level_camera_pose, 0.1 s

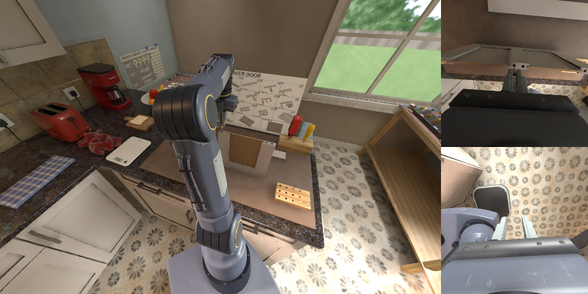R 348 469 -285, -1 100 0, 42 0 -91, 32. L 7 375 531, 0 100 -1, 93 -1 -36, 6. Base. Head 65 45. Camera 1594, 0 70 71, 100 0 0
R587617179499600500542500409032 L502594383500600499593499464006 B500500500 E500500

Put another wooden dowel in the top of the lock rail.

L502596383500600499593500464000 E499500
